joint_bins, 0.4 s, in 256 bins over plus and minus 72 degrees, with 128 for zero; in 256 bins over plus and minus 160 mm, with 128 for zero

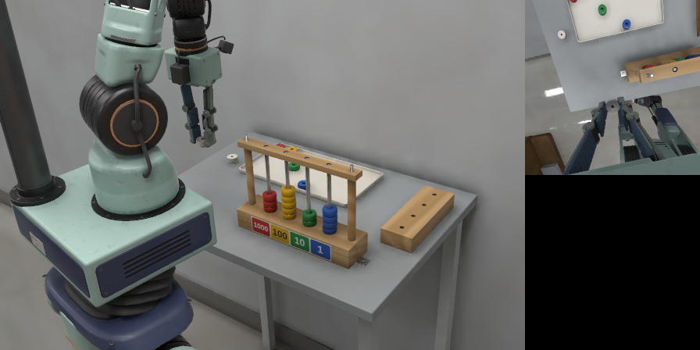R joints 12 17 53 134 -22 37 44, 296 198 212, 0 1 -100, 23 -97 -1, 26. Torso joints 414. Base. Camera -379 -819 781, 55 68 -49, 75 -66 -7

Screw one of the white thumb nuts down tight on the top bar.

167 110 141 129 151 136 60 28 128 128 128 128
